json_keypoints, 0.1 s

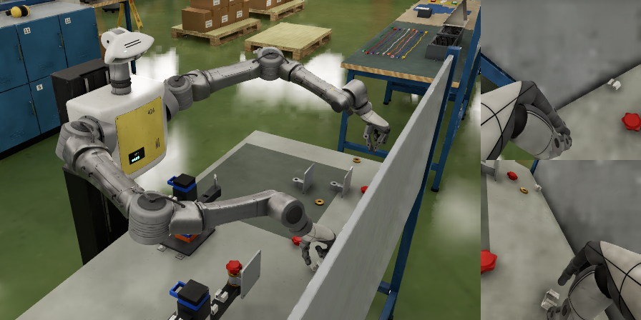R 776 -15 47, 2 1 -100, 70 71 2, 22, tips 14 24 135, 16 78 136, 7 47 80, -11 43 71. L 753 576 132, 0 0 -100, -99 -16 0, 0, tips 17 -40 133, 20 -53 135, 7 -47 74, -11 -45 66. Base. Camera 1089 -985 940, -44 75 -50, 86 52 1
{"right": {"points": [773.7, -17.3, 167.2, 761.3, -30.4, 46.8, 790.8, -0.5, 47.8], "thumb": [14.2, 24.0, 134.6], "index": [16.3, 77.5, 135.7], "middle": [6.7, 46.9, 80.1], "ring": [-11.1, 43.3, 70.8]}, "left": {"points": [753.5, 576.4, 251.7, 743.3, 574.3, 131.7, 763.1, 577.4, 131.7], "thumb": [17.0, -40.4, 133.2], "index": [19.9, -53.1, 135.0], "middle": [7.2, -47.4, 74.1], "ring": [-10.8, -44.9, 65.7]}, "base": [0.0, 0.0, 0.000]}

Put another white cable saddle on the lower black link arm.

{"right": {"points": [773.4, -18.0, 155.1, 761.2, -31.0, 34.6, 790.7, -1.0, 35.7], "thumb": [13.7, 24.1, 134.6], "index": [16.1, 77.6, 135.7], "middle": [6.6, 47.2, 80.7], "ring": [-11.1, 43.3, 70.9]}, "left": {"points": [753.3, 576.0, 251.9, 743.3, 573.9, 132.0, 763.0, 577.0, 131.9], "thumb": [17.9, -44.2, 132.3], "index": [19.9, -55.1, 135.0], "middle": [7.2, -47.4, 74.5], "ring": [-10.8, -45.0, 65.8]}, "base": [0.1, -0.1, 0.000]}
